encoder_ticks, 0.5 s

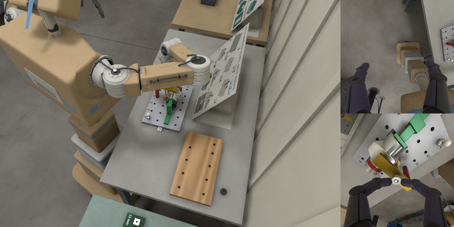R joints 90 47 -105 121 -67 -10 6, 338 -249 143, 9 16 -98, -90 43 -1, 17, tips 0 -19 130, 0 15 130. L joints 136 27 -108 108 -83 40 -104, 347 218 396, 0 0 -100, 0 -100 0, 126, tips 0 75 146, 0 -74 147. Torso joints 665. Base. Camera -347 -782 1207, 44 32 -84, 59 -81 0
3077,2588,851,3420,1290,1939,2119,17,0,-19,130,0,15,130,3596,2359,824,3271,1103,2500,868,126,0,75,146,0,-74,147,665,0,0,2048

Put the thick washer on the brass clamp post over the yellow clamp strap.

3058,2587,846,3409,1304,1923,2104,2,0,-14,128,0,8,127,3596,2359,824,3272,1103,2500,868,126,0,75,146,0,-74,147,665,0,0,2048
